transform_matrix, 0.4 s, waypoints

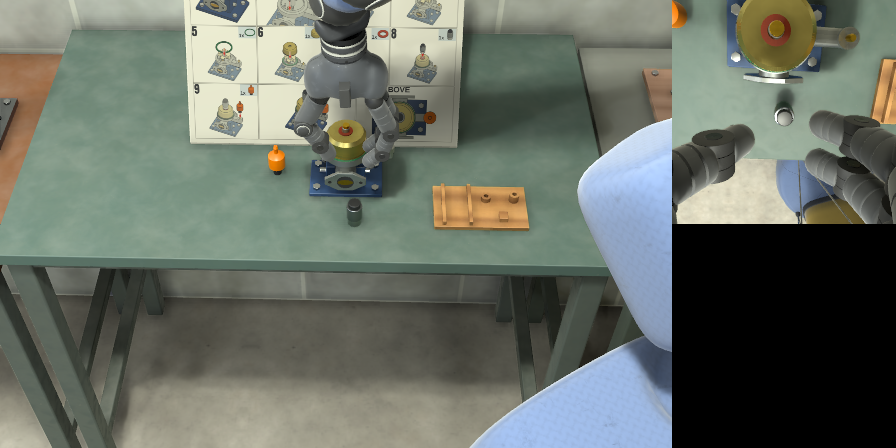R 691 97 144, -1 -4 -100, -31 -95 4, 38, tips 0 -33 177, 15 27 178, -15 27 178. Base. Camera -232 378 1070, 64 -18 -75, -28 -96 -1
matrix: 0.949 -0.314 -0.010 0.691 -0.314 -0.948 -0.043 0.097 0.004 0.043 -0.999 0.144; gripper: 0.038; thumb: 0.000 -0.033 0.177; index: 0.015 0.027 0.178; middle: -0.015 0.027 0.178
base: 0.000 0.000 0.000

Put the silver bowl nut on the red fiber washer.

matrix: 0.953 0.304 0.015 0.676 0.304 -0.952 -0.044 0.101 0.001 0.046 -0.999 0.104; gripper: 0.033; thumb: 0.000 -0.029 0.176; index: 0.015 0.024 0.178; middle: -0.015 0.025 0.177
